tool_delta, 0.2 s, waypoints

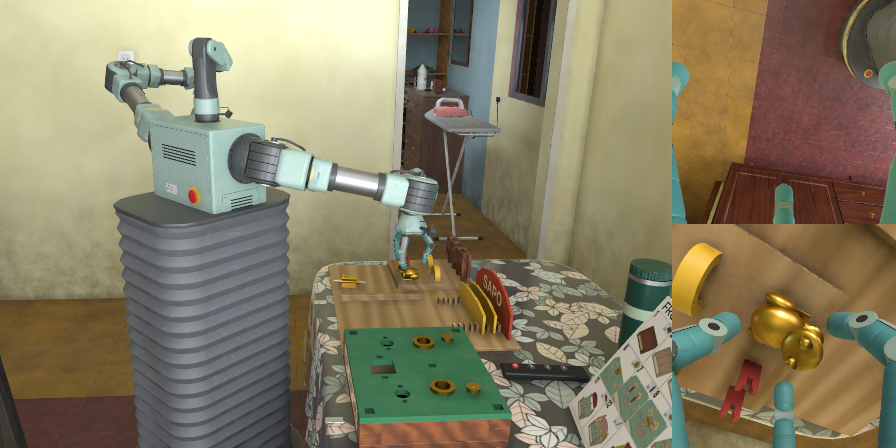R 230 654 1694, 0 100 0, -100 0 -7, 72, tips 0 -45 146, 38 22 146, -38 22 147. L -466 400 2140, 0 100 0, 73 0 -68, 142, tips 0 82 147, 71 -41 147, -71 -41 147. Base. Camera 737, 0 30 95, 100 -1 0

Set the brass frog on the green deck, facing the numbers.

R499500528501499500503t500499500i502501500m498501500 L500500500500500500500 B500500500
